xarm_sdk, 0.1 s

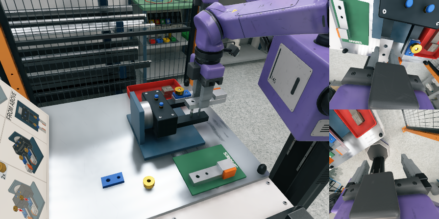R 378 -192 234, 0 0 -100, 0 -100 0, 94. L 426 112 132, 0 0 -100, 32 -95 0, 30. Base. Camera 565 640 502, -6 -79 -61, -100 4 5
right.set_servo_cartesian([378.4, -192.3, 234.5, -179.9, 0.0, 0.1])
right.set_gripper_position(850)
left.set_servo_cartesian([425.6, 111.5, 132.5, -180.0, 0.0, 18.8])
left.set_gripper_position(269)
base.move(0.0, 0.0, 0.0)

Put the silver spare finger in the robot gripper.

right.set_servo_cartesian([378.2, -192.3, 234.5, -180.0, -0.1, 0.1])
left.set_servo_cartesian([425.2, 111.8, 126.3, -180.0, 0.1, 18.8])
left.set_gripper_position(170)
base.move(0.2, 0.0, 0.0)
